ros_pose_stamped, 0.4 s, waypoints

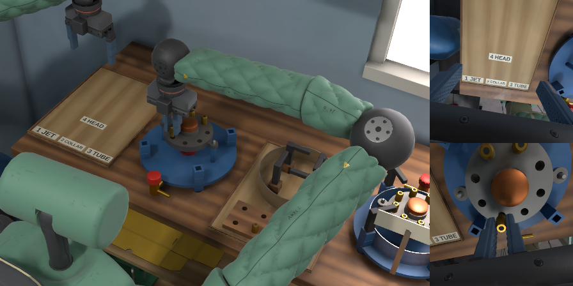R 549 62 130, 1 0 -100, 0 -100 0, 14. L 606 329 222, 0 0 -100, -5 -100 0, 110. Camera -453 -546 1188, 65 32 -69, 47 -88 4
right_pose: {position: {x: 0.5495, y: 0.0616, z: 0.1300}, orientation: {x: 1.000, y: 0.000, z: 0.006, w: 0.001}}
right_gripper: {position: 0.0143}
left_pose: {position: {x: 0.6059, y: 0.3293, z: 0.2218}, orientation: {x: 1.000, y: -0.026, z: 0.001, w: 0.002}}
left_gripper: {position: 0.1100}

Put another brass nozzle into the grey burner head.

right_pose: {position: {x: 0.5491, y: 0.0611, z: 0.1211}, orientation: {x: 1.000, y: 0.000, z: 0.005, w: 0.001}}
right_gripper: {position: 0.0003}
left_pose: {position: {x: 0.6057, y: 0.3295, z: 0.2218}, orientation: {x: 1.000, y: -0.026, z: 0.001, w: 0.002}}
